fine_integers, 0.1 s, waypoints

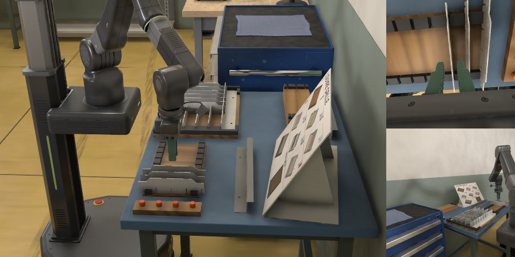R 379 -487 91, -1 1 -100, 0 -100 -1, 20. Base. Camera 584 -1818 853, -10 89 -45, 100 9 -3
37865,-48738,9064,-31330,22,93,1969,0,0,0

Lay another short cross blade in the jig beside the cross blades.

37838,-48781,8769,-31433,-71,4,1969,41,-59,8
